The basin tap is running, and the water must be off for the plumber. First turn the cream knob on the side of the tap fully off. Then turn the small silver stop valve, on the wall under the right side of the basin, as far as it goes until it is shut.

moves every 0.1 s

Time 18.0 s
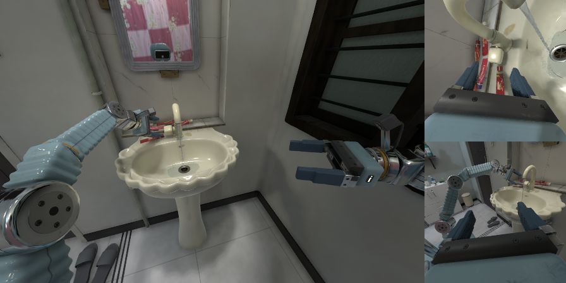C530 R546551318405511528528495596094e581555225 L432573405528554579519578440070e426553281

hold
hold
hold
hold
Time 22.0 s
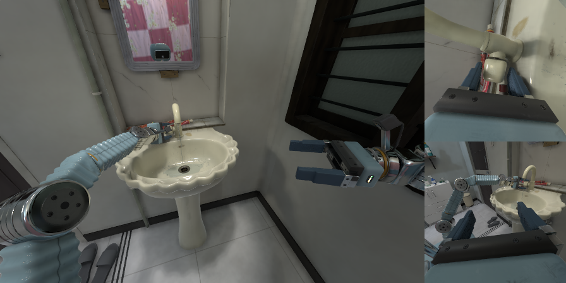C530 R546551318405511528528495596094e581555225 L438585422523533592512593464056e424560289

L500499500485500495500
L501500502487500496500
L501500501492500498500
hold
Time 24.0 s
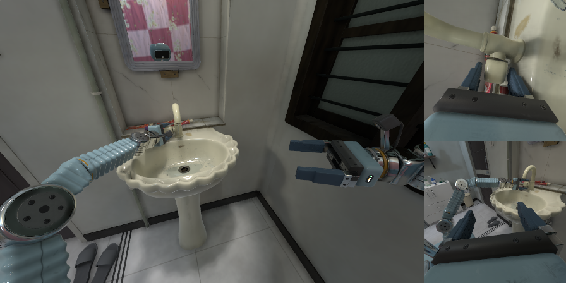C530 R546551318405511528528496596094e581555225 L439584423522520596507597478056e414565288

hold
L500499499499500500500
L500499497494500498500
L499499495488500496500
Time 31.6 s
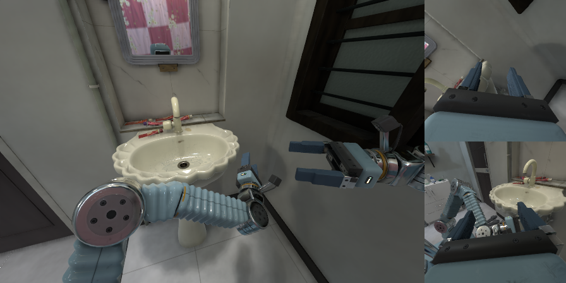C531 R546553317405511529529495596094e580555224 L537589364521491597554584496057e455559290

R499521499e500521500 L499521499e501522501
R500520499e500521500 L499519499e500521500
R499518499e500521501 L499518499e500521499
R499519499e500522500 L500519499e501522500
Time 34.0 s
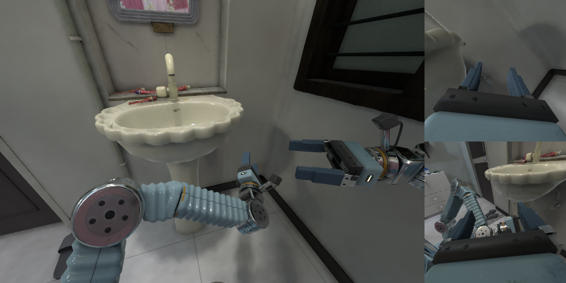C531 R549551321405511529528496596094e583555228 L539588368520491598554584497057e457558293

L487515517501496492500
L481524526501494489500
L476530533501493486500
L475532536502493484500
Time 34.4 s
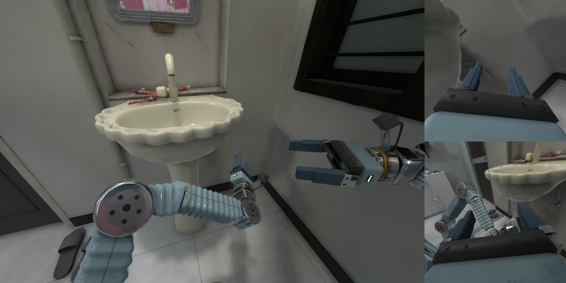C531 R549551321405511529528495596094e583555228 L532597378511488599566575502057e458566301

L474532536502492484500
L474531537502492484500
L474529538502492484500
L474527540503492485500
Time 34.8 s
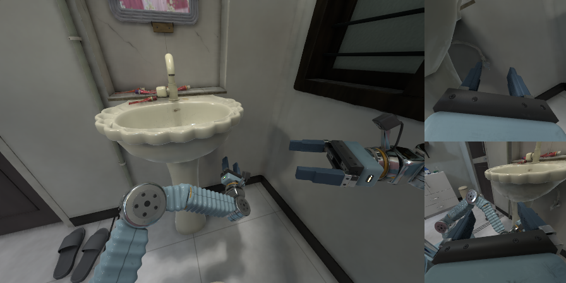C531 R549551321405511529528495596094e583555228 L521610393496484599580558512057e458580310

L475524541504492485500
L477519541504493486500
L480512540504493487500
L484505533503494489500
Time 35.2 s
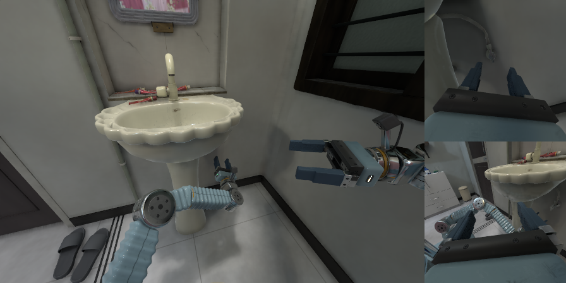C531 R549551321405511529528495596094e583555228 L511619410482481597588540524057e460595316

L489500525502496492500
L495497514501498495500
hold
L500497499
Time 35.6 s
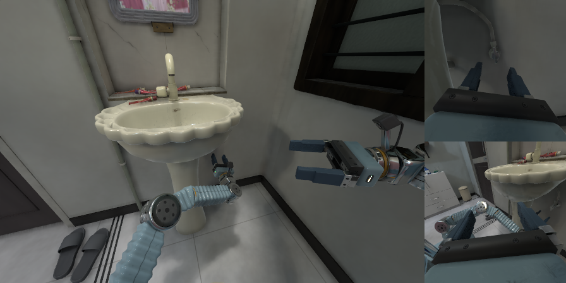C531 R549551321405511529528495596094e583555228 L509619417477481595590533529057e463600318

hold
hold
L497495512501500500496
L494492526501500499492
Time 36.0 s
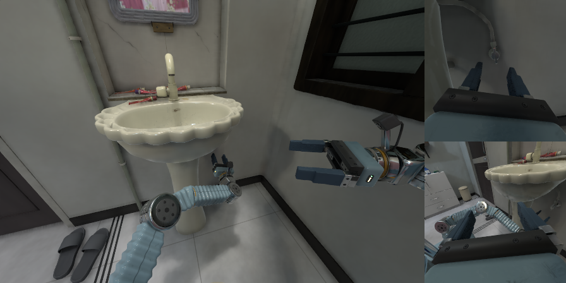C531 R549551321405511529528495596094e583555228 L508619419477480595590532529053e463600318

L491490538
L491488541501501499497
L491489538
L493491532500501500497
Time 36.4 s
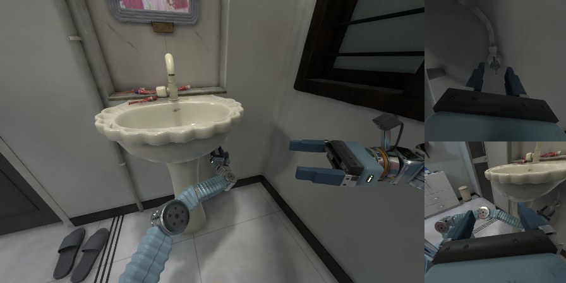C531 R549551321405511529528495596094e583555228 L504615435477480595591531529046e469609318

L495493522500500500500
L497495513
L498496506
hold
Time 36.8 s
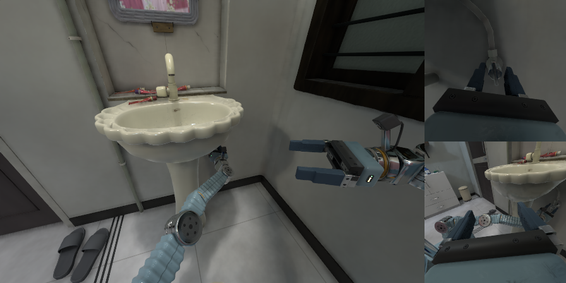C531 R549551321405511529528495596094e583555228 L503614442476480595591531529043e478619316

hold
L500498499500500500460
L500498499500500500460
L500498498500500500461
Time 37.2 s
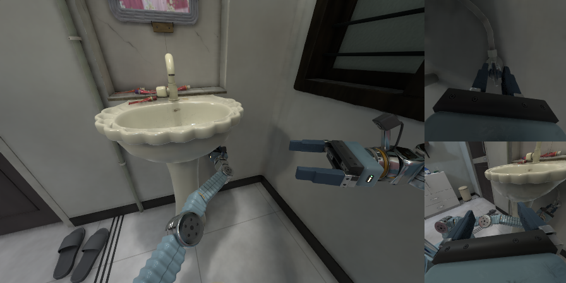C531 R549551321405511529528495596094e583555228 L503614442476480595591531529029e479619316

hold
L500498499500501501500
L500498499499501505500
L500498499497500510500
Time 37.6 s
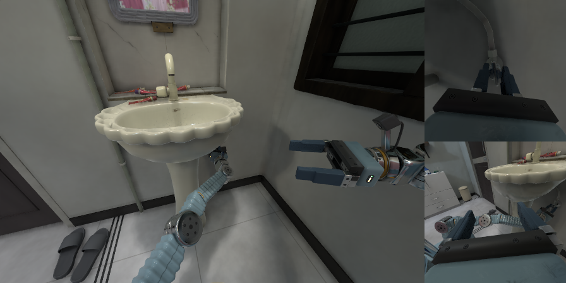C531 R549551321405511529528496596094e583555228 L503614442477480595590533529028e477618316

L500498499495500516500
L500498499494500518500
L500498499494501519500
L500498499494501520500
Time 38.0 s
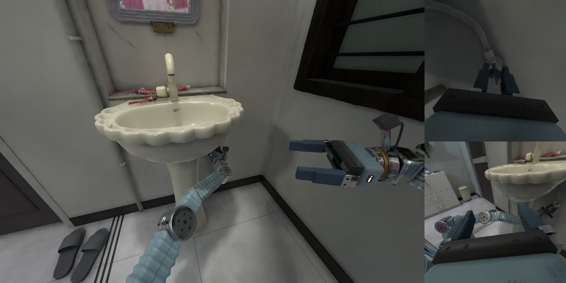C531 R549551321405511529528496596094e583555228 L503614442481482597578557526028e472612318

L500498499494501520500
L500498499494501520500
L500498499493501519500
L500498499493501520500
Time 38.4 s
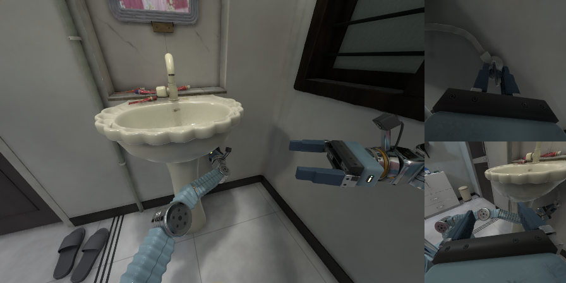C531 R549551321405511529528495596094e583555228 L503614442485486598560577520028e469608318

L500498499493501520500
L500498499493501519500
L500498499493500519500
L500498498493500519500
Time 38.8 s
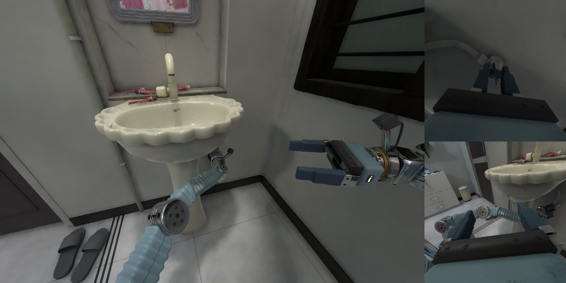C531 R549551321405511529528495596094e583555228 L503614442488490599540590514028e468605318

L500498498493501519500
L500498498493501520500
L500498498493501520500
L500498498493500519500
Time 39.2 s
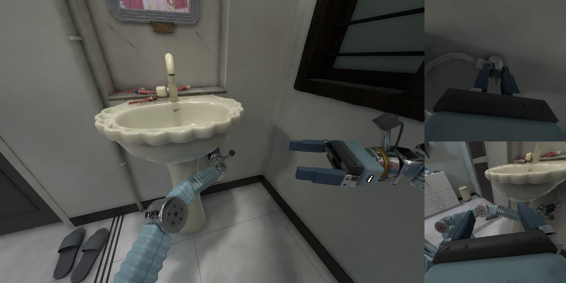C531 R549551321405511529528496596094e583555228 L503614442490495599515599506028e467602317

L500498498493500519500
L500498498493500519500
L500498498493500519500
L500498498493500519500
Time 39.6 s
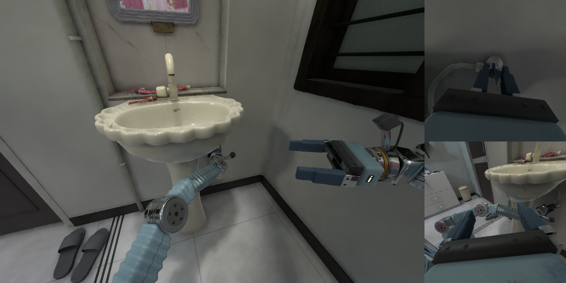C531 R549551321405511529528495596094e583555228 L503615442490501600489599498028e468599316

L500498498493500519500
L500498498493500519500
L499498498494500517500
L499497498495500513500
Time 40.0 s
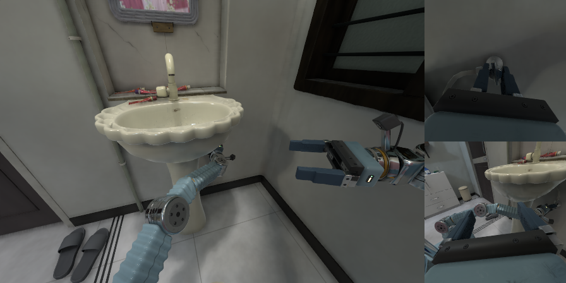C531 R549551321405511529528495596094e583555228 L503615442489507599465593490029e469598316

L500497499497500508500
hold
L500497499500500502500
hold
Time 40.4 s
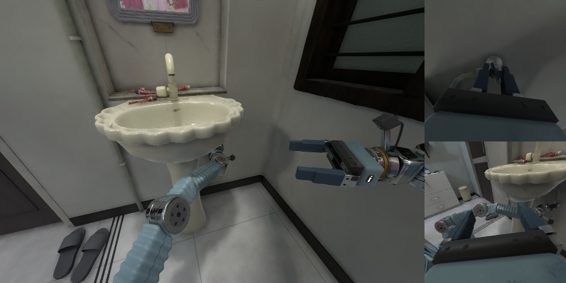C531 R549551321405511529528495596094e584555228 L503615442489509599459590487028e469598315

hold
L500497499500500501519
hold
hold
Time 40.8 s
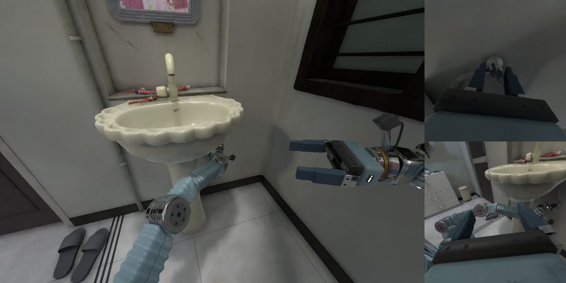C531 R549551321405511529528495596094e583555228 L503614442489509599459590487047e470598315

L499499499
L501499493500500501513
L503498481
L506496468501500500513
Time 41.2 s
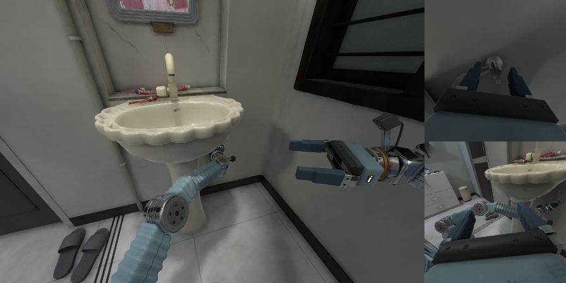C531 R549551321405511529528496596094e583555228 L504615439489509599458590487060e468594314

L508496458
L509496452500500500513
L509496450
L510496449500499500507
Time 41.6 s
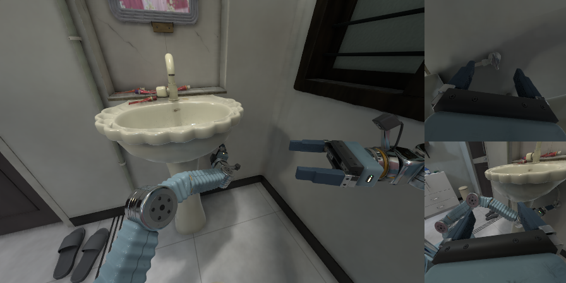C531 R549551321405511528528495596094e584555228 L507613421489508599458590488087e463578308

L511497449
L509497455
L507497466
L504497479
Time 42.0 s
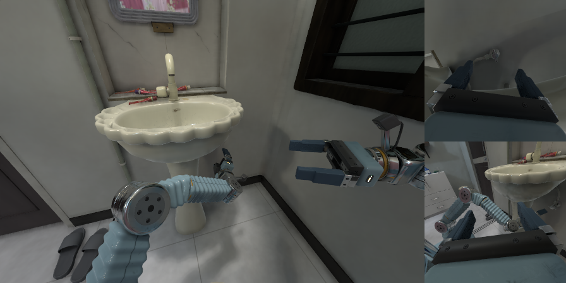C531 R549551321405511528528495596094e583555228 L511613403489508599458590488094e463569302

hold
L500498497
hold
hold
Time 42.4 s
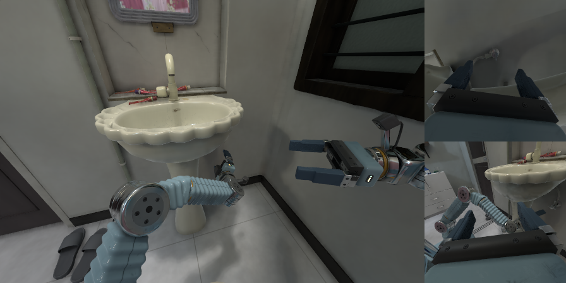C531 R549551321405511529528496596094e583555228 L512613400488508599458590487094e463568301

hold
hold
hold
hold
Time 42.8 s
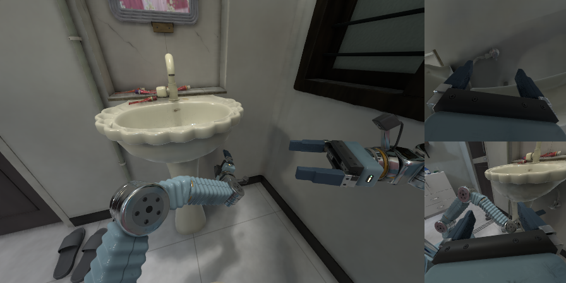C531 R549551321405511529528495596094e583555228 L512613400488508599458590487094e463568301

hold
hold
hold
hold
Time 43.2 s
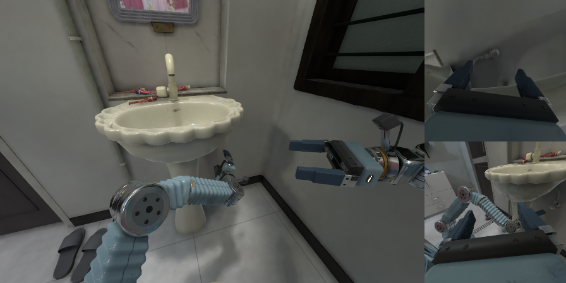C531 R549551321405511529528495596094e583555228 L512613400488508599458590487094e463568301

hold
hold
hold
hold
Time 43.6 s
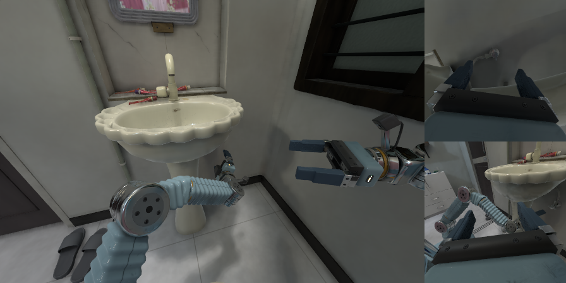C531 R549551321405511529528495596094e583555228 L512613400488508599458590487094e463568301

done
